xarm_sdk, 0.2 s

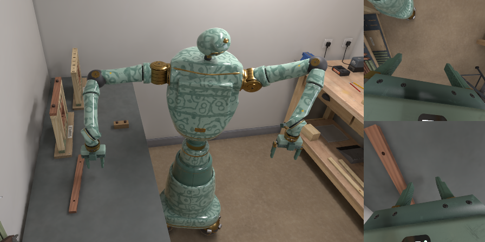R 380 -519 913, -1 0 -100, -16 99 0, 56. L 311 423 1007, 0 0 -100, 1 100 0, 110. Base. Camera 1441 -128 2021, -80 2 -60, -3 100 7
right.set_servo_cartesian([380.3, -518.7, 913.5, -180.0, -0.5, -170.7])
right.set_gripper_position(435)
left.set_servo_cartesian([310.8, 423.0, 1006.8, 180.0, 0.0, 179.7])
left.set_gripper_position(850)
base.move(0.0, 0.0, 0.0)

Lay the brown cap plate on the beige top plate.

right.set_servo_cartesian([379.4, -519.5, 913.3, -180.0, -0.4, -170.7])
left.set_servo_cartesian([310.0, 422.1, 1007.4, 179.9, 0.0, 179.7])
base.move(8.0, 3.7, 1.7)
